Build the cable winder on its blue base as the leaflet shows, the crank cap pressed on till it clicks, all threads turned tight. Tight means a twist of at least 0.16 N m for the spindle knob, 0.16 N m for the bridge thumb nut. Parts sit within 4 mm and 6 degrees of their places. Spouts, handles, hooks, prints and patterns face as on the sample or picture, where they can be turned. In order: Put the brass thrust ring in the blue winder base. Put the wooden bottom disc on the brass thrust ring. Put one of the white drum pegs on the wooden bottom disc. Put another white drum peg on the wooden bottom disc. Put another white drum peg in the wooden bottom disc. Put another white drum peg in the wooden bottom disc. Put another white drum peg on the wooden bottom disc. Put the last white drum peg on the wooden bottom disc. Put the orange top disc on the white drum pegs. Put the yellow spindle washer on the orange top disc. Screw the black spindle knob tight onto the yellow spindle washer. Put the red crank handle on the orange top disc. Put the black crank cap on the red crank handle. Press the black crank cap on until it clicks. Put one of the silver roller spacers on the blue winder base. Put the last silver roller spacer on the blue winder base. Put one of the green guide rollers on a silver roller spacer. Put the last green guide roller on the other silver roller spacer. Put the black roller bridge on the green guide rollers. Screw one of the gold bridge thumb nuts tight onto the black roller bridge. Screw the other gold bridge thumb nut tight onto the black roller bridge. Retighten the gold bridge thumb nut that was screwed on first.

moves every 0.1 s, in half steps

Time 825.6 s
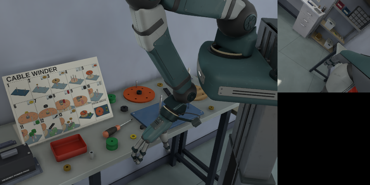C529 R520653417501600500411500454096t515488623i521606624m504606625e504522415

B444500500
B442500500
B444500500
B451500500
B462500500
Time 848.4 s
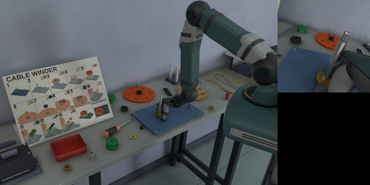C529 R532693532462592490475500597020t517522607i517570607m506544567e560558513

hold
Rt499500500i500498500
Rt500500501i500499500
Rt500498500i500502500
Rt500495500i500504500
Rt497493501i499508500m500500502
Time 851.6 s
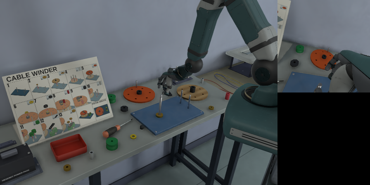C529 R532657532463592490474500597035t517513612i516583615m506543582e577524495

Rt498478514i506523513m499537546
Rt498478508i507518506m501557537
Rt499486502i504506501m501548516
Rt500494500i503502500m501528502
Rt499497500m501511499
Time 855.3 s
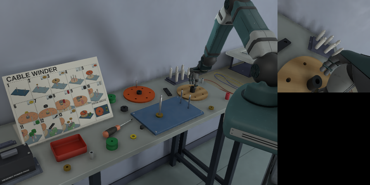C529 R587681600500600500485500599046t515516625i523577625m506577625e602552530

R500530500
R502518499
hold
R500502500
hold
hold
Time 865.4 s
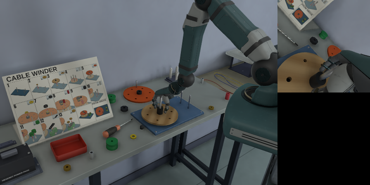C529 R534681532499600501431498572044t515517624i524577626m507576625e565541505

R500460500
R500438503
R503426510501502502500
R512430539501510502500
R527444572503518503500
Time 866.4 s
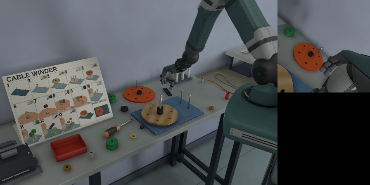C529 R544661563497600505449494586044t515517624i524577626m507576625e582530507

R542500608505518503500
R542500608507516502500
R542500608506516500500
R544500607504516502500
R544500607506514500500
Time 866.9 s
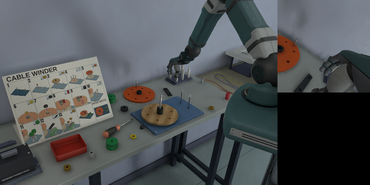C529 R555661592496599509464490593044t515517624i524577626m507576625e588538517

R541500607507514502500
R541500607507514502500
R541500607506512500500
R541500607506510500500
R541500607506510500500
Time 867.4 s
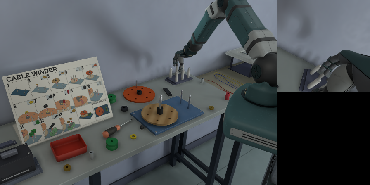C529 R564662618496599514474486595044t515517624i524577626m507576625e594550527

R541502607507510502500
R540504605507510502500
R539508604506508500500
R535512594506508500500
R529516578506506500500
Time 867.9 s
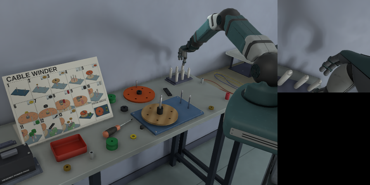C529 R575663648497598518483482597044t515517624i524577626m507576625e599571537

R521516556506504500500
R511516535
R506514519503502500500
R504510507
hold
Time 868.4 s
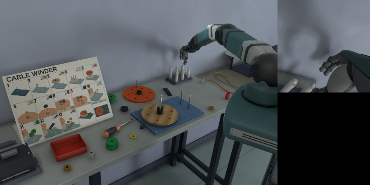C529 R579667657497598520485479597044t515517624i524577626m507576625e601586539

hold
R500500500
hold
R500502500t500505500i500494500m500495500
R500510500
R500518500t500505500i500494500m500495500
R500528500t500501500i500499500m500499500
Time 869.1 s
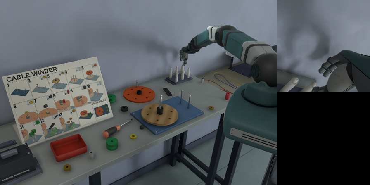C529 R579669657497598521485479597034t515522624i524571626m507572625e601588539

R500534500t500510498i499495499m500495499
R500536500t500502500i500499500m500498500
R500534500t500509498i499494499m500495499
R500526500t500498500i500501500m500501500
R500516500
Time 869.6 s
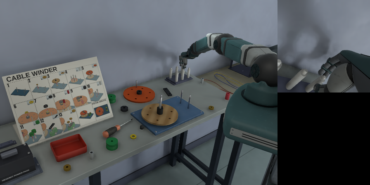C529 R579678657497598521485479597023t516529623i523566625m507567625e601598539

R500506500t500496501
hold
hold
Rt500504500i500496500m500496500
hold
Rt500504500i500496500m500496500
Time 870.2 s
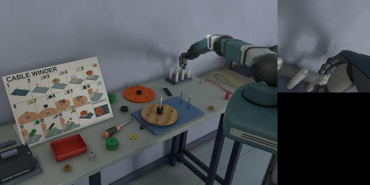C529 R579678657497598521485479597024t515528624i524566625m507567625e601599538

Rt500504500i500496500m500496500
Ri500496500m500496500
Rt500503500i500496500m500496500
Rt499503500i500496500m500496500
Rt499503500i500496500m500496500
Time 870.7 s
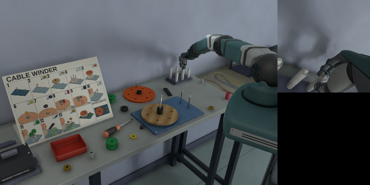C529 R579678657497598521485479597014t516532624i524561625m507561625e601599538

Rt500504500i500495500m500496500
Rt500499500i500499500m499500500
Rt501508498i499497499m499497499
Rt502516495i499494497m499494497
Rt502518494i499493497m500492496
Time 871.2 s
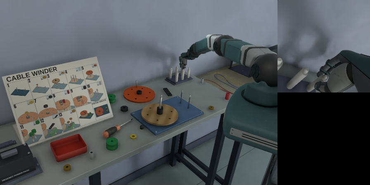C529 R579678657497598521485479597009t515534624i524558625m506559625e601599538

Rt501513495m500494497
Rt501513496i498492498m500493498
hold
hold
hold
hold
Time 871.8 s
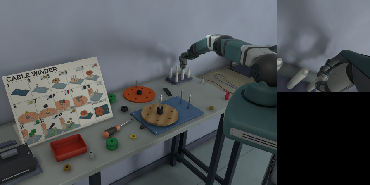C529 R579678657497598521485479597008t515534624i523558626m506558625e601599538

R500482500
R499462498
R498440494t501515495m500494497
R493428485
R484418469497498500500
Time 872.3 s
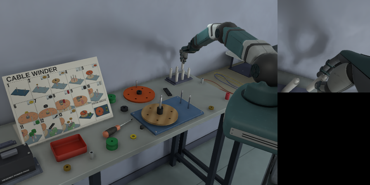C529 R578665655497598521485479597008t515534624i523558626m506558625e600584539

R476420450497496500500
R464438431497494500500t501516495i499492497m499493497
R457462416497492500500t501518493i498491496m499492496
R453484408496490498500t501520493i498490496m500491496
R451496405496488498500
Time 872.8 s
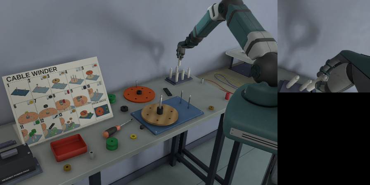C529 R568653635496598519478481596008t515535624i524557625m506558625e597555531

R449500404497488500500
R449500404497488500500
R449500404497488500500
R449502404496488498500
R448502405496486498500
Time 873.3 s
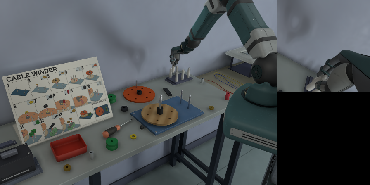C529 R555653609494598517467482593008t515535624i524557625m507558625e591541521

R448502405496486498500
R449500404497486500500
R449500404497486500500
R448500405497484500500
R448500405497482500500
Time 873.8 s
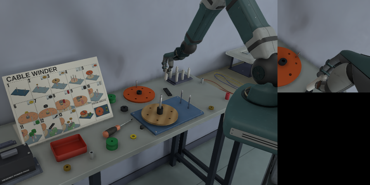C529 R542653584493599514455484588008t515535624i524557625m507558625e585532511

R448504405496482498500
R448508405496482498500
R448512405497482500500
R451518405497480500500
R452528407499480498500
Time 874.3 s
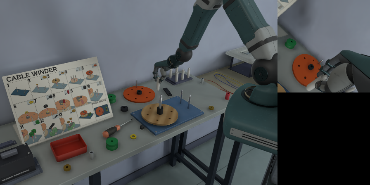C529 R530656559492599511440486579008t515535624i524557625m507558625e578529503

R453536411497480500500
R459542424497484500500
R468544444497488500500
R479542463499492498500
R487534479500494500500
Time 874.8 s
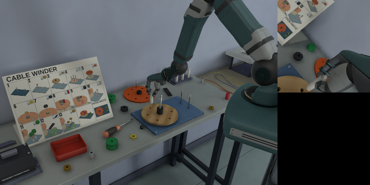C529 R522667543492599509431488571008t515535624i524557625m507558625e569534501

R494522490
R497512497
hold
R500500500
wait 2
R500500500
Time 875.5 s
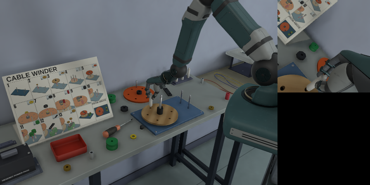C529 R521670543491599509430488571008t515535624i524557625m507558625e567537502

R500504500501500502500
R500508500503500503500
R500508500
R502508499503500500500
R502510499504498502500
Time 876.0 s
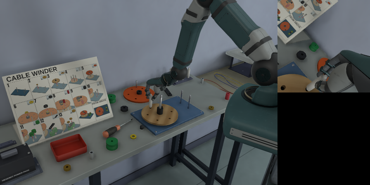C529 R521672543490599511430485570008t515535624i524557625m507558625e566538503

R502510499
R502510499503500503500
R502508499
hold
R500502500
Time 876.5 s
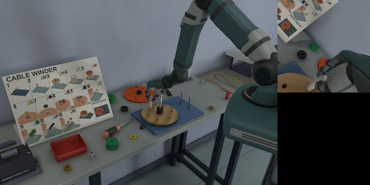C529 R522673542488598513430483570008t515535624i524557625m507558625e564541504

hold
hold
R500506500t503519493m499490495
R498510501
R498512501
R498514501
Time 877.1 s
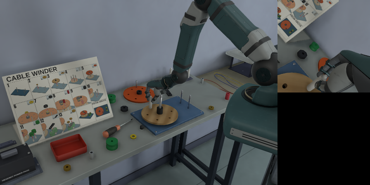C529 R521674543488598513430482570007t515535624i524557625m507557625e564541505

hold
hold
hold
R500500500t501515495i499493498m499493497
R500494500t500505499i500498499m500498499
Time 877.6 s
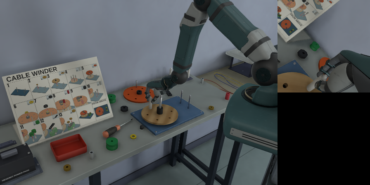C529 R521675543488598513430483570007t515535624i524557625m507558625e564542505

Rt500499500i500501500m500501500
Rt500497500i499503500m500503500
Rt500495500i500505500m500505500
Rt500490500i500510500m500510500
Rt500493500i500509500m500509500
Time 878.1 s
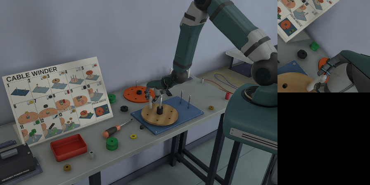C529 R521674543488599513430483570017t515530624i524562625m507562625e564541505

Rt500496500i500505500m500505500
hold
R501490502
R503474503
R509462516500504500500
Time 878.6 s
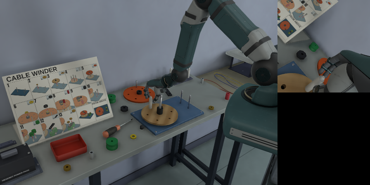C529 R521672543488598513430483570029t515525624i524569625m507569625e565539504

R518460540500510500500
R529466568500514500500
R538476588499518498500
R543484600499520498500
R546492603500520500500
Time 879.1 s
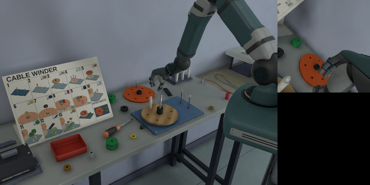C529 R529664561491599513440484579029t515525624i524569625m507569625e574535507

R549498603500520500500
R550500605500520500500
R550498605500518500500
R549500603499518498500
R549500603500516500500
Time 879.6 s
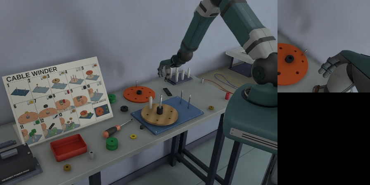C529 R541664589493599514455485588029t515525624i524569625m507569625e582541517

R549500603500516500500
R549500603500514500500
R549500603500514500500
R549500603500514500500
R549500603500512500500
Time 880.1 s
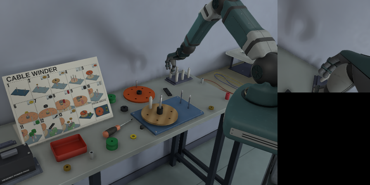C529 R554664616495599513468486594029t515525624i524569625m507569625e588551526

R549500603500512500500
R547502602500512500500
R545504596501510502500
R539508585503508500500
R530510566502506499500
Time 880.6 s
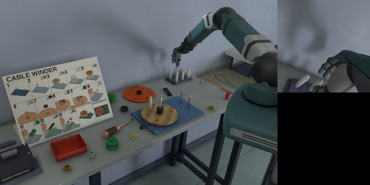C529 R565665642497599513477487596029t515525624i524569625m507569625e594570535

R522512547500504500500
R513510531
R509508516503502500500
R505504506
R501502502
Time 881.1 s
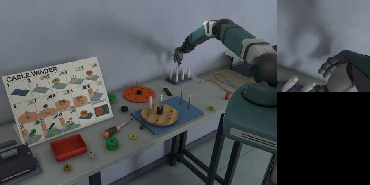C529 R569667649497599513480486597029t515525624i524569625m507569625e596580538

R500500500500500500500
hold
hold
R500508500
R500516500
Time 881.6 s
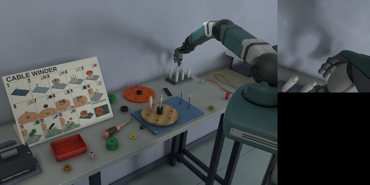C529 R569668649497599513480486597029t515525624i524569625m507569625e596581538

R498526501
R500532500
R499536498
R499534498
R500526500
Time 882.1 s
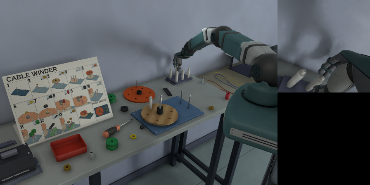C529 R569676649497599513480487597029t515525624i524569625m507569625e596588538

R500516500
R500508500
hold
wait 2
Rt500506500i500495500m500495500
hold
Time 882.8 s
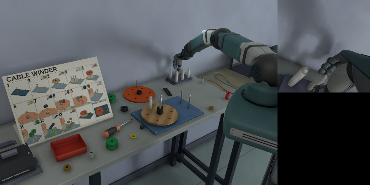C529 R569678649497599513480486597027t515526625i524568625m507568625e596591538

Rt500506500i500495500m500495500
Rt500505500i500495500m500495500
Rt500505500i500495500m500495500
Rt500505500i500494500m500495500
Rt500505500i500494500m500495500
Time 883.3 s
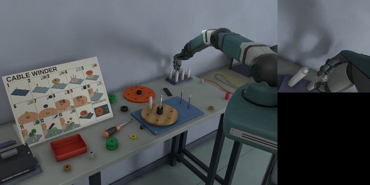C529 R569678649497599513480486597011t515533625i524560626m507560625e596591538

Rt500501500i499499500m500499500
Rt500509497i499497498m500497498
Rt501517493i498493497m499493496
Rt502522491i498490496m499491495
Rt502520492
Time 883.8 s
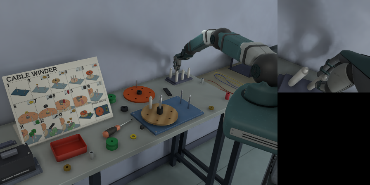C529 R569678649497599513480486597008t515536624i524559625m506559625e596591538

Ri498489496m500490496
hold
hold
R502482499
R500462497
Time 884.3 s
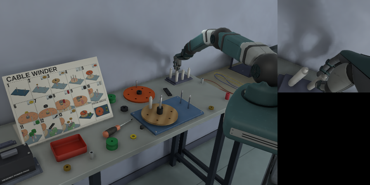C529 R569677649497599513480486597007t515536624i524558625m507559625e596589538

R496440493
R493428485500498500500
R486418468
R480416449500496500500
R473426431499494498500
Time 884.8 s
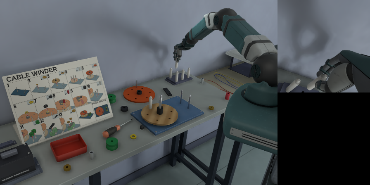C529 R566658643497599514478485596007t515536624i524558625m507559625e595566534

R465444419497492500500
R460466410497490500500
R458482404497490500500
R457492400497488500500
R456498399497488500500
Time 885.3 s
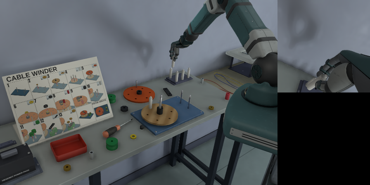C529 R556649619496599513470486594007t515536624i524558625m507559625e591543523

R457502400497488500500
R457502400496486498500
R457500400496486498500
R455500401497486500500
R455500401497486500500
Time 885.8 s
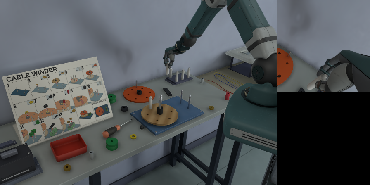C529 R545649593495599511458488590007t515536624i524558625m507559625e587532512

R454502400499484498500
R456502399499482498500
R457500400497482500500
R455498401497482500500
R454500400497482500500
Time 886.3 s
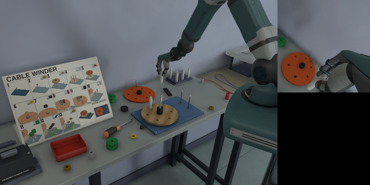C529 R536649569494599509446489583007t515536624i524558625m507559625e582525501

R456502399497480500500
R456500399497480500500
R455502401500478500500
R457512403500478500500
R459534412497480500500
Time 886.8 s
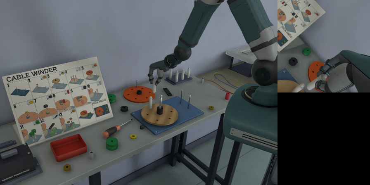C529 R524650540493599508430490570007t515536624i524558625m507559625e577522491

R464556423497482500500
R473570444497488500500
R484570463498492501500
R492556481500496500500
R495538491500498500500
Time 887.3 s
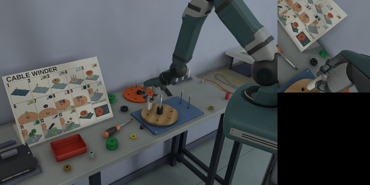C529 R518666527493600506423491563007t515536624i524558625m507559625e565532494

R497522497
R499512498
hold
hold
hold
R500502500t503519493i497489496m499490495
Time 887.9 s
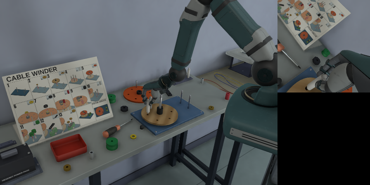C529 R518670527493600506423491563007t515536624i524558625m507559625e563534495

R500504500501500502500
R500506500503500503500
R501508502503500503500
R501510502503500503500
R502510499503500503500
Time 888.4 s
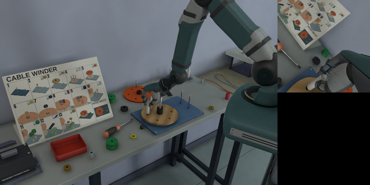C529 R518672527490599508423488563007t516536624i524558625m506558625e562537496

R502510499503500503500
R502512499503500503500
R502508499
hold
R500502500
hold
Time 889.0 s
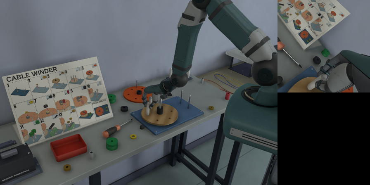C529 R518674527489599509423485562007t516536624i524558625m506558625e560539498

hold
R500506500
R498510501
R497512500
R497514500
R500514500
